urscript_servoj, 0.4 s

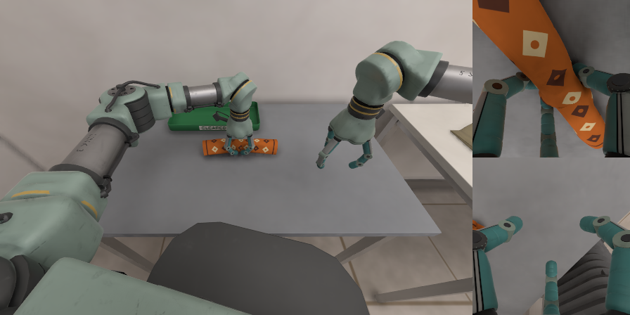R joints 104 35 -101 101 -111 103 19, 498 -162 129, 0 0 -100, -97 -25 0, 80, tips 0 -48 147, 42 24 147, -41 24 147. L joints 84 24 -90 80 -128 104 38, 570 124 15, 0 0 -100, 97 25 0, 34, tips 0 37 147, 13 -15 143, -12 -14 143. Torso joints 288. Camera 103 19 520, 64 16 -76, 24 -97 0
servoj([1.8232, 0.6059, -1.7620, 1.7713, -1.9431, 1.7929, 0.3270]) # right
rq_move(111) # right
set_thumb([0.000, -0.048, 0.147]) # right
set_index([0.042, 0.024, 0.147]) # right
set_middle([-0.041, 0.024, 0.147]) # right
servoj([1.4616, 0.4180, -1.5733, 1.3907, -2.2359, 1.8143, 0.6622]) # left
rq_move(195) # left
set_thumb([0.000, 0.037, 0.147]) # left
set_index([0.013, -0.015, 0.143]) # left
set_middle([-0.012, -0.014, 0.143]) # left
set_torso([0.288])

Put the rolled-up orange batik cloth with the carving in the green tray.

servoj([1.4636, 0.4172, -1.5730, 1.3904, -2.2349, 1.8158, 0.6617]) # left
rq_move(213) # left
set_thumb([0.000, 0.028, 0.145]) # left
set_index([0.019, -0.011, 0.145]) # left
set_middle([-0.018, -0.010, 0.145]) # left
